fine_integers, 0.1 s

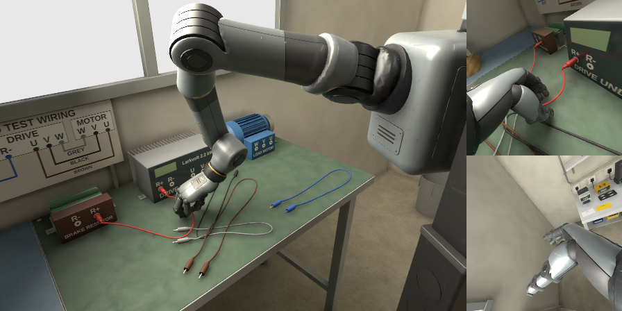R 451 -306 566, 76 52 -39, 42 -85 -32, 96, tips 17 -13 122, 29 106 123, 6 107 125, -18 107 121. L 268 556 23, 24 9 -97, 36 -93 0, 28, tips 17 -25 124, 25 -68 125, 6 -69 125, -13 -40 67. Base. Camera -474 517 566, 88 -11 -46, -14 -99 -3
45080,-30575,56558,-22483,-2845,-13340,9600,1684,-1271,12193,2906,10596,12350,560,10699,12461,-1797,10678,12108,26792,55615,2250,-30165,-5640,-3971,2760,1708,-2460,12368,2547,-6841,12454,560,-6901,12481,-1311,-4045,6712,0,0,0

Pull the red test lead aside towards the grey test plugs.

45030,-30582,56558,-22480,-2845,-13345,9600,1682,-1267,12194,2905,10593,12350,560,10697,12462,-1797,10676,12109,26843,55613,1749,-30189,-5770,-3928,2081,1708,-2960,12368,2547,-6491,12454,560,-6501,12481,-1329,-3986,6678,-4,0,-1
